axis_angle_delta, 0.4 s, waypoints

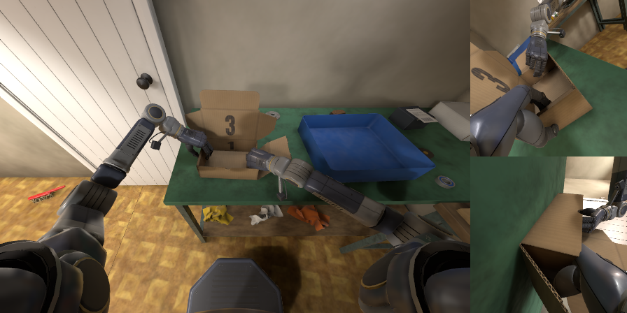R 538 -87 36, 81 -7 -58, 9 100 0, 0, tips 14 38 124, 23 50 125, 5 50 125, -10 43 56, -22 41 51. L 537 136 48, 3 -15 -99, 7 99 -14, 19, tips 16 -30 124, 24 -64 125, 8 -64 125, -11 -43 54, -22 -42 51. Base. Head 0 50. Camera 106 -1 555, 64 0 -76, 0 -100 0

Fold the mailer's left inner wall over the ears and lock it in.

right position: 0.2 -0.1 -0.3; rotation: -0.08 -0.98 0.16 1.1; gripper: 0.0; thumb: 0.0 2.4 -1.0; index: -0.3 -1.1 -0.5; middle: 0.0 -1.5 -0.9; ring: 0.0 -0.1 0.0; little: 0.1 -0.1 0.1
left position: -0.1 0.3 -1.6; rotation: 0.26 0.95 0.19 2.3; gripper: 3.1; thumb: -0.1 0.6 0.1; index: 0.0 -0.5 0.0; middle: -0.1 -0.6 0.1; ring: 0.1 0.2 1.4; little: 0.1 0.3 0.7
base: 0.0 0.0 0.0
